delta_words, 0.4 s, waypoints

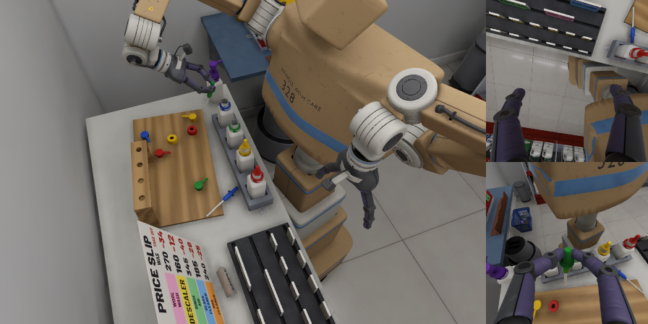R -95 733 786, 79 60 10, 8 5 -100, 6, tips 0 -11 145, 0 12 146. L 219 670 364, 0 100 0, -57 0 82, 126, tips 0 75 146, 0 -74 147. Base. Camera 1876, 0 83 56, 100 0 0

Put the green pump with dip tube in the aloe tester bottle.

R right 61 up 3 near 22 tipnear 2 tipright 16 close 6t500513494i500480490 L left 1 away 1 B500500500
